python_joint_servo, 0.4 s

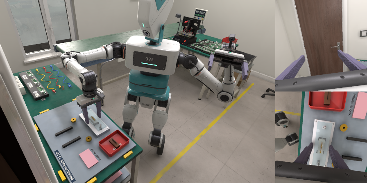R joints 86 47 -80 99 -92 97 -4, 475 -232 55, 0 0 -100, 83 -56 0, 62. L joints 19 54 59 144 -96 90 22, 371 363 405, 98 -20 -7, -19 -98 2, 128. Torso joints 267. Base. Camera 1069 112 716, -80 -15 -58, -23 97 7
right.servo_j([1.493, 0.820, -1.397, 1.733, -1.604, 1.693, -0.068])
right.gripper.move(0.062)
left.servo_j([0.334, 0.948, 1.038, 2.509, -1.682, 1.573, 0.378])
left.gripper.move(0.128)
torso.move(0.267)
base.move(0.000, 0.000, 0.000)

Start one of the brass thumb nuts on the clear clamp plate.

right.servo_j([1.537, 0.786, -1.376, 1.679, -1.576, 1.741, -0.211])
left.servo_j([0.334, 0.948, 1.038, 2.509, -1.683, 1.573, 0.377])
